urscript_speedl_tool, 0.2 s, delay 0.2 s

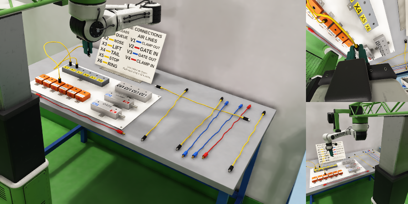R -280 740 1656, 7 99 -9, 82 0 57, 15. Base. Camera 1813, 4 53 85, 100 -8 0

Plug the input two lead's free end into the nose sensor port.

speedl(in_tool([0.114, -0.259, -0.052, -0.08, 0.68, 0.84]), a=5)
rq_move(255)
set_base([0.000, 0.000, 0.00])
